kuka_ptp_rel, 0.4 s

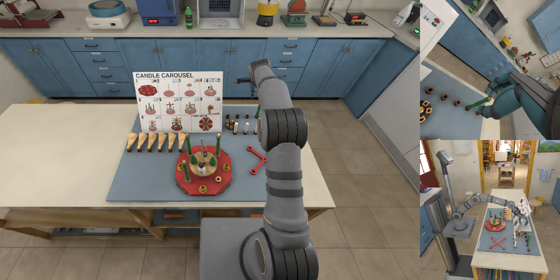R joints -5 43 -10 62 -11 36 23, 689 -38 223, 7 -6 -100, 95 -29 9, 28, tips 12 19 104, 20 60 105, 5 60 106. Torso joints 576. Base. Head 0 52. Camera 16 159 721, 62 0 -78, 0 -100 0

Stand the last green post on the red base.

PTP_REL {A1 9.66, A2 16.16, A3 8.17, A4 -22.01, A5 4.95, A6 2.95, A7 -14.71}
GRIP(28.2)
